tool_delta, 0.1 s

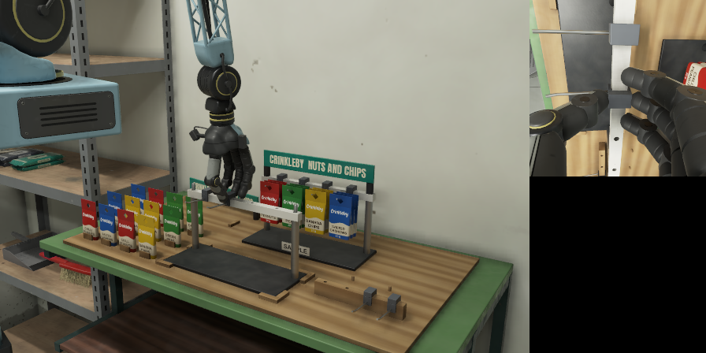R -92 407 1349, 6 99 9, 57 -10 82, 24, tips 0 -22 176, 30 12 176, 0 25 179, -30 15 176. Camera 614, 0 26 96, 100 0 0

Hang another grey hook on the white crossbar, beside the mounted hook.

R500499500500500500501t500499500i500500500m500500500r500501500
